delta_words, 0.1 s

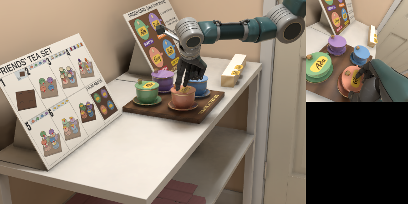R 85 544 1543, -26 96 4, 47 10 88, 23, tips 15 20 124, 15 73 125, 7 44 74, -10 40 66, -21 39 60. Base. Camera 1433, -1 36 93, 100 2 0

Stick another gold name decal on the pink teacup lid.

R left 1 down 9 near 2 tipaway 0 open 1t500500500i500499500m500500500r500500500l500500500 B500500500
